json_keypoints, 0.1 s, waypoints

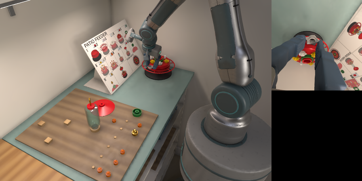R 479 -242 127, 14 -34 -93, 99 1 15, 29. Base. Camera 64 645 694, 39 -69 -61, -88 -48 -1
{"arm": {"points": [461.2, -201.1, 238.3, 454.5, -242.0, 123.1, 502.6, -241.5, 130.4]}, "base": [0.0, 0.0, 0.000]}

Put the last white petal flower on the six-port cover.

{"arm": {"points": [457.2, -266.2, 242.5, 451.5, -308.5, 127.9, 497.6, -308.4, 135.1]}, "base": [0.1, 0.0, 0.000]}
